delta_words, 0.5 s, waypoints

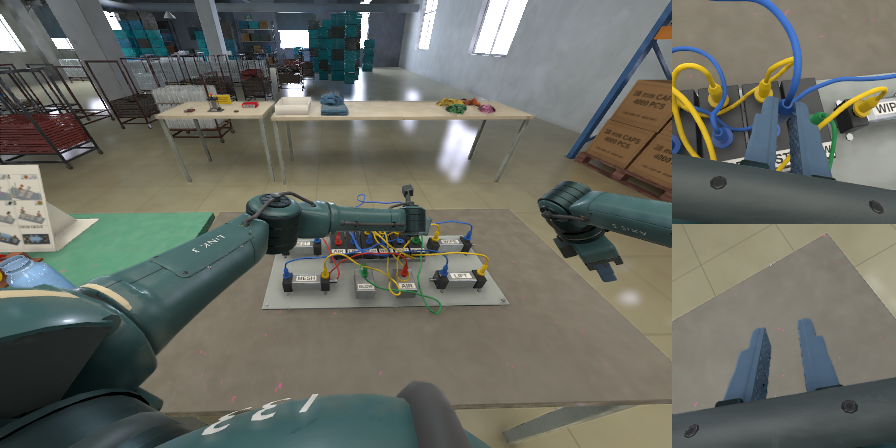R 578 383 313, 68 70 -22, -30 -1 -95, 24. L 219 446 545, 25 64 72, 95 0 -32, 11. Base. Head 19 39. Camera 586, 0 63 78, 100 0 0

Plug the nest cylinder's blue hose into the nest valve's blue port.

R right 0 tipaway 0 L left 3 down 40 away 3 tipaway 0 close 11 B500500500
